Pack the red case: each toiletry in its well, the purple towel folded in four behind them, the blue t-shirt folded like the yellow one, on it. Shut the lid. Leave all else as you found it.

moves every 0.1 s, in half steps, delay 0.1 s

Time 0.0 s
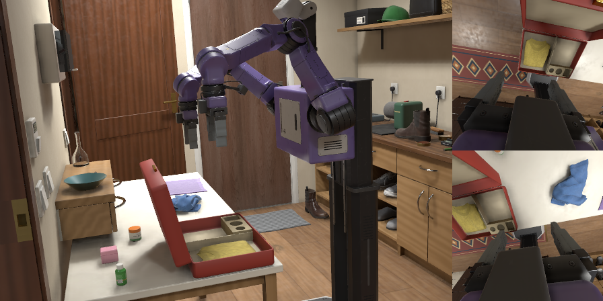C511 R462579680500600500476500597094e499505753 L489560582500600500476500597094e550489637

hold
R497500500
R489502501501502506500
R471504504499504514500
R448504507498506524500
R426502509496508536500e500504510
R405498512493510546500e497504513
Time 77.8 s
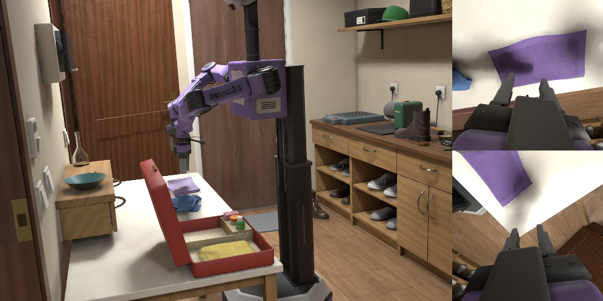C511 R428616859495600499402495519039e480523917 L440633806495600498509503600053e468545735

R486478520501510493500 L485498519504466495500e502506523
R490482515502510494500 L486500514504470495500e503506518
R491486511501508496500 L488500511503474497503e503506515
R492488509503506497500 L491500508503480497500
R495492506 L495500506501486498500
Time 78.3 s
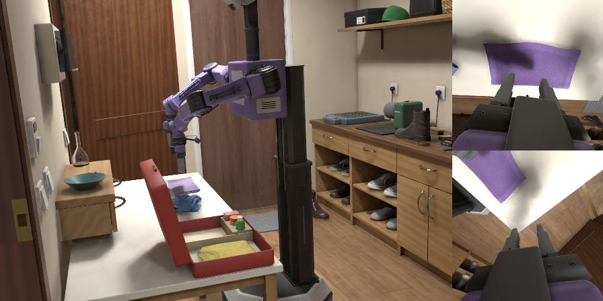C511 R425612863499600500404499526039e480522917 L437633810499600499485501599056e469547739

R499496504501502498500
hold
R500500500
hold
hold
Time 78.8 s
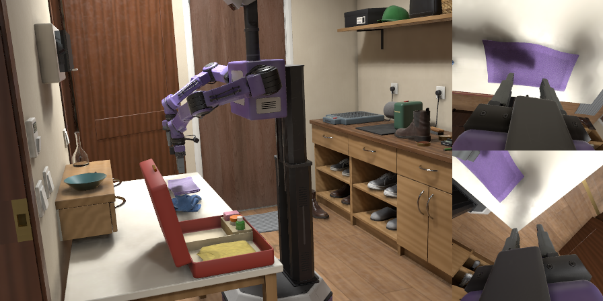C511 R425611863500600500404500528039e480522917 L436633810500600500481500598056e469547740

hold
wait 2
L501538506500496500500
L500574510501494498500
L501590511500494500500e525558542
L501580508500494500500
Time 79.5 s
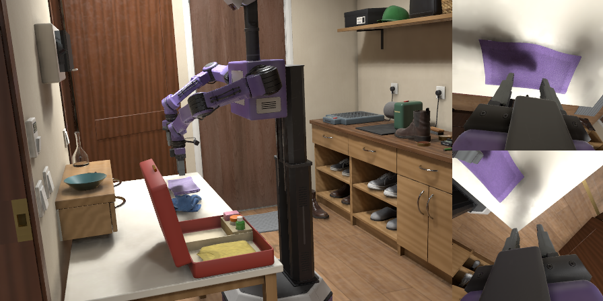C511 R425611863500600500404500528039e480522917 L436641811500600500479500598056e471552744

L501558506
L502540501
L500524500502500501500
L500516500
hold
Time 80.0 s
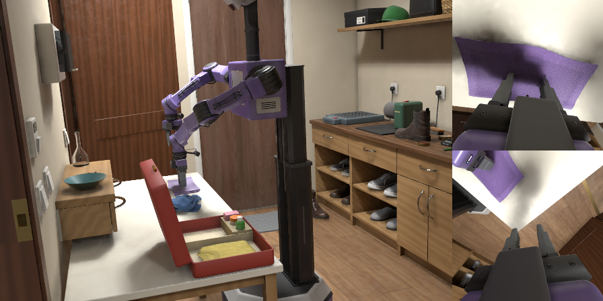C511 R425611863500600500404500528039e480522917 L437651812500600500477500597056e475558748

hold
hold
L498506499500500500492
hold
L501504498500500500503
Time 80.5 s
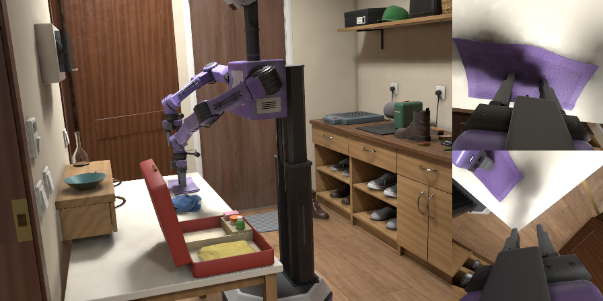C511 R425611863500600500404500528039e480522917 L436652812500600500477500597048e475558749

hold
hold
hold
hold
L498504499500500500492
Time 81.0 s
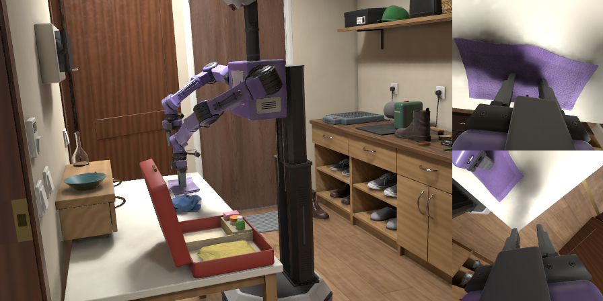C511 R425611863500600500404500528039e480522917 L437652812500600500477500597051e475558748

hold
hold
hold
L501504498500500500492
hold
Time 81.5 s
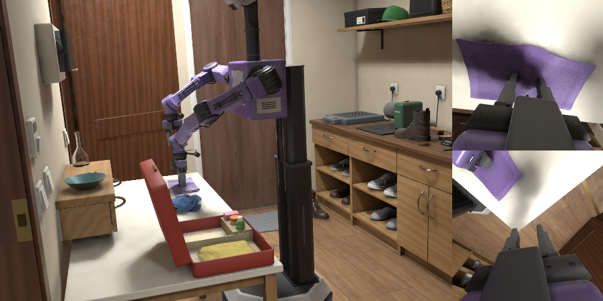C511 R425611863500600500404500528039e480522917 L436652812500600500477500597036e475558748

hold
hold
L501504498500498500494
hold
hold
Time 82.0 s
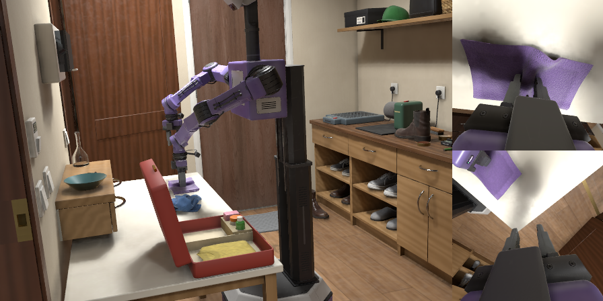C511 R425611863500600500404500528039e480522917 L436652812499600500477500597030e475557748

hold
L500504500501500498492
hold
L500504500500500500503
hold
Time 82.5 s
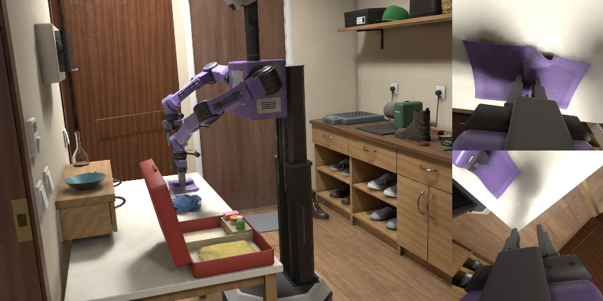C511 R425611863500600500404500528039e480522917 L436652812500600500477500597026e475558748

L500504497500500500492
hold
hold
hold
L500504500498500499492
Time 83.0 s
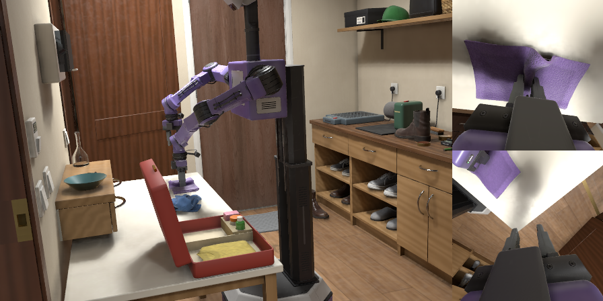C511 R425611863500600500404500528039e480522917 L436652812500600500477499597019e474557748

hold
hold
hold
hold
L501504498500500500492
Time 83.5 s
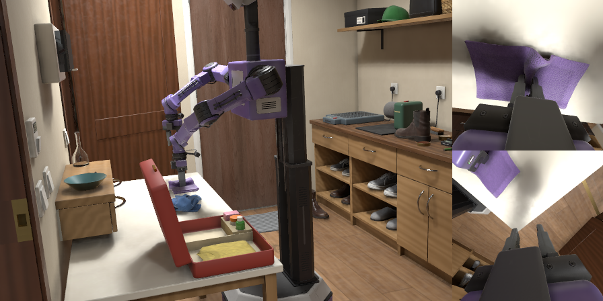C511 R425611863500600500404500528039e480522917 L436652812500600500477500597015e475558749

hold
hold
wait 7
L501500498
L501492498
L501480498
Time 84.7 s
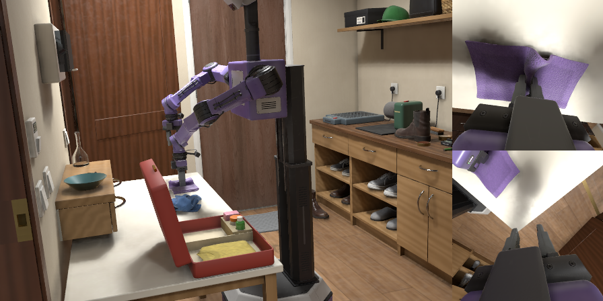C511 R425611863500600500404500528039e480522917 L437651812500600500477500597012e474557748

L498468499
L498454499e487478479
L500444500
L502438501
L500434500
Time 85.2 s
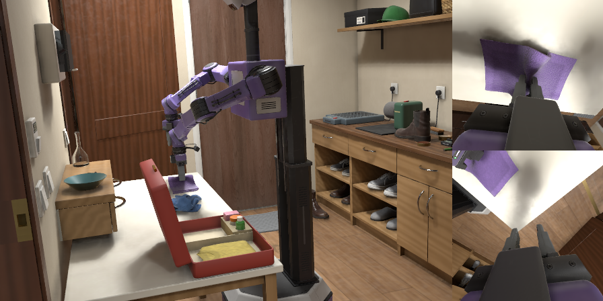C511 R425611863500600500404500528039e480522917 L436642812500600500477500597012e471552744

L500432500
L501434498e487464481
L501436498e491464477
L501436496e491470480
L500432487
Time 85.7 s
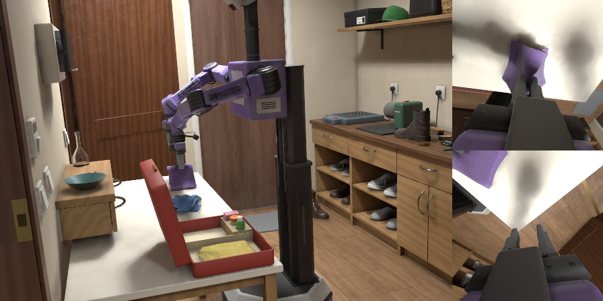C511 R425611863500600500404500528039e480522917 L437628812500600500477500597012e468543740

L502428478
L503428471
L504430467
L503444468e497466459
L503458474
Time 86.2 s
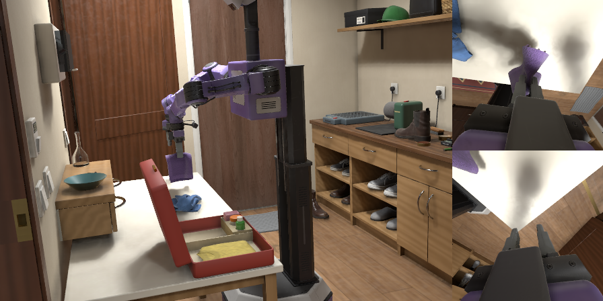C511 R425611863500600500404500528039e480522917 L437613806500600500477500597012e466533731

L501476486
hold
hold
hold
hold
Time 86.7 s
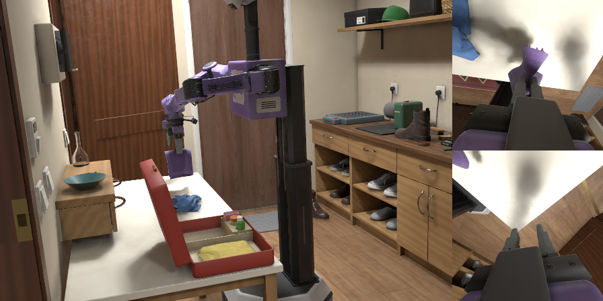C511 R425611863500600500404500528039e479521917 L437610805500600500477500597012e466532729

hold
hold
hold
hold
hold
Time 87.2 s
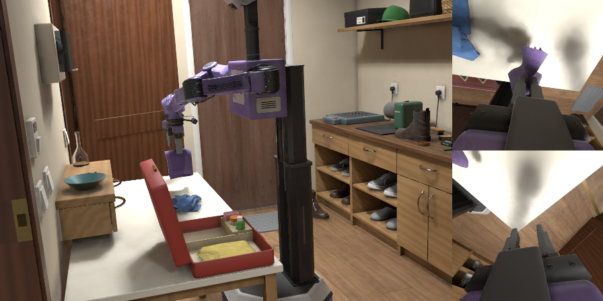C511 R425611863500600500404500528039e479521917 L437610804500600500477500597012e466532729

hold
hold
hold
hold
hold
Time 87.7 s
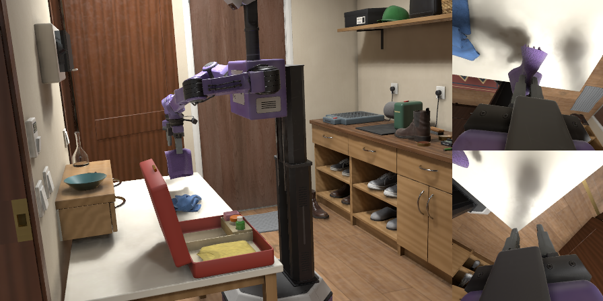C511 R425611863500600500404500528039e479521917 L437610804500600500477500597012e466532729

L503498487
L504498473
L509496445500498500500
L511494421e509490422
L514492398e516488405
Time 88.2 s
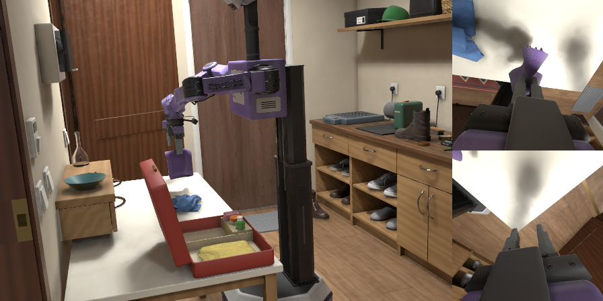C511 R425611864500600500404500528039e480522917 L438609797500600500477500597012e467530722

L517490382500498500500e527486388
L518490370498496499500e537482383
L521492364e548484382
L522494366e556490388
L523494368e563492391
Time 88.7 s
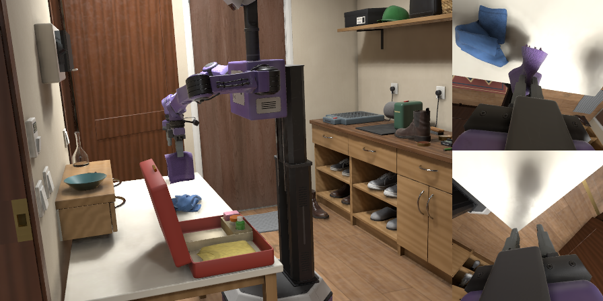C511 R425611863500600500404500528039e480522917 L441607770500600500475500597012e475527697

L523498377
L523498384
L522502388e570500421
Re503508503 L522502388
L522504388
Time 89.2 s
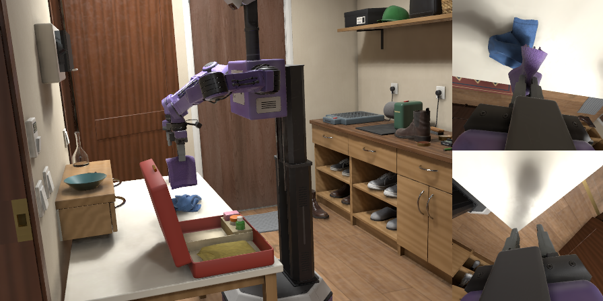C511 R425611863500600500404500528039e480522917 L446607745500600500475500597012e490527678

L522504388
L523504390
L523504393e586506449
L524506395
L524508398
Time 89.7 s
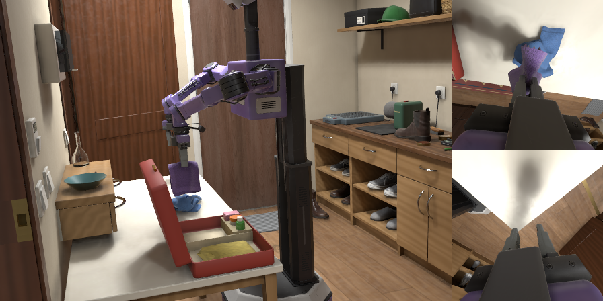C511 R425611863500600500404500528039e480523917 L450608721500600500475500597012e508527666

L523508403
L522510407
L521514408
L522520407
L522530407
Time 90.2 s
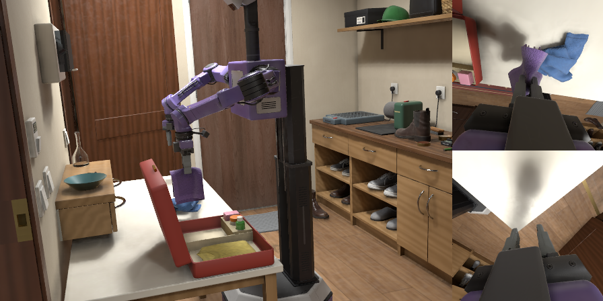C511 R425611863500600500404500528039e480523917 L455611701500600500475500597012e523528660

L524536408
L521540414
L519538423
L515530440
L511522458
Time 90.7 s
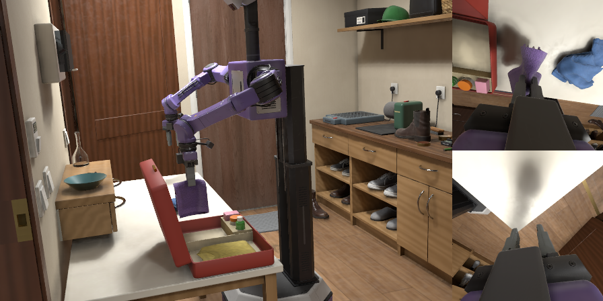C511 R425611863500600500404500528039e480523917 L459619683500600500475500597012e532530659

L506512477
hold
hold
hold
hold
